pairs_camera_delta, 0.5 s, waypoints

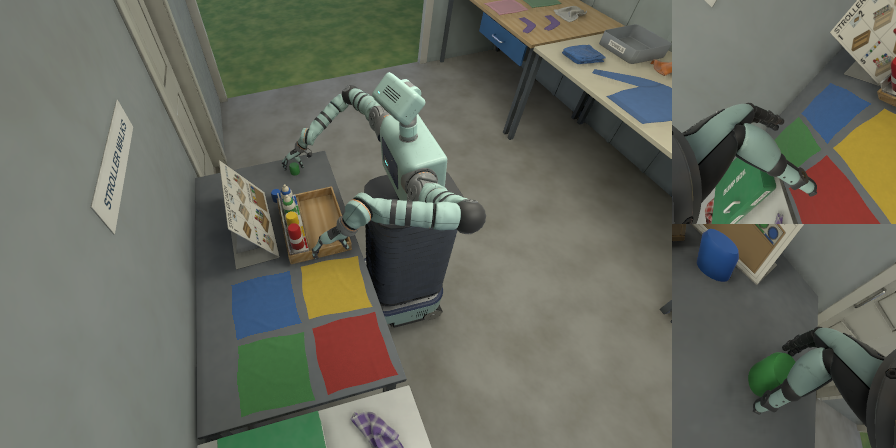R -221 -297 1977, 6 64 77, -100 10 0, 77, tips 13 -6 104, 18 84 106, 4 84 106. L -14 83 1179, 7 63 77, 97 -22 10, 81, tips 13 10 103, 18 -89 104, 3 -90 105. Base. Camera 1356, -7 -64 -77

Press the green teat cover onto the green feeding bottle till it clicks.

R: position x=+0 y=+0 z=+0 grip=-17 thumb thumb_x=+0 thumb_y=+10 thumb_z=+0 index index_x=+0 index_y=-6 index_z=+0 middle middle_x=+0 middle_y=-9 middle_z=+0 | L: position x=+0 y=+0 z=+0
